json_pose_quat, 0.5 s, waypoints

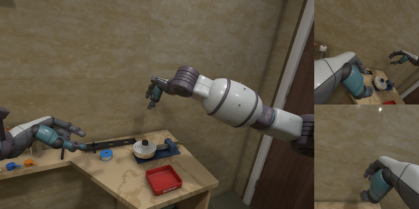R 697 -240 238, 51 13 -85, 79 -47 40, 46, tips 21 24 154, 33 91 154, 9 91 154. L 577 91 195, -14 -86 -49, -98 18 -4, 29, tips 21 -24 153, 22 -92 154, 8 -54 93. Base. Camera 98 157 476, 76 -56 -33, -57 -82 6
{"right": {"position": [0.697, -0.240, 0.238], "rotation": [0.082, 0.816, 0.508, 0.264], "gripper": 0.046, "thumb": [0.021, 0.024, 0.154], "index": [0.033, 0.091, 0.154], "middle": [0.009, 0.091, 0.154]}, "left": {"position": [0.577, 0.091, 0.195], "rotation": [0.374, 0.545, -0.671, 0.336], "gripper": 0.029, "thumb": [0.021, -0.024, 0.153], "index": [0.022, -0.092, 0.154], "middle": [0.008, -0.054, 0.093]}, "base": [0.000, 0.000, 0.000]}

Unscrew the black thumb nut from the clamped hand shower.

{"right": {"position": [0.662, -0.191, 0.146], "rotation": [-0.004, 0.936, 0.342, 0.089], "thumb": [0.022, 0.024, 0.154], "middle": [0.010, 0.092, 0.154]}, "left": {"position": [0.577, 0.091, 0.194], "thumb": [0.021, -0.023, 0.153], "index": [0.022, -0.092, 0.155]}}
